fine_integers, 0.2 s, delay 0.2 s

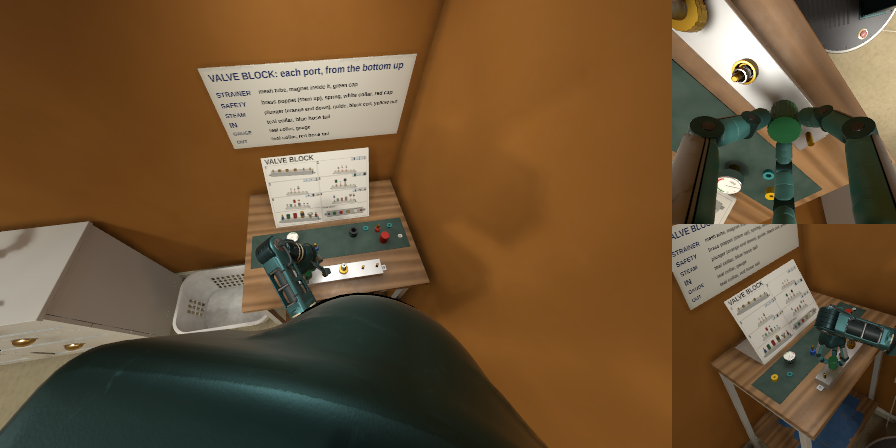R 337 221 80, 0 0 -100, -75 67 0, 32, tips 0 -24 152, 22 13 152, -21 12 152. Base. Head 20 57. Camera 96 23 844, 51 18 -84, 34 -94 0
33741,22133,7996,12840,-28660,60,3247,0,-2427,15217,2183,1260,15215,-2090,1207,15228,0,0,0,3430,9954

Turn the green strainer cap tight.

33671,22174,8023,23322,-20960,2,3625,0,-2639,15231,2386,1320,15229,-1940,1136,15220,3,1,3,3428,9954
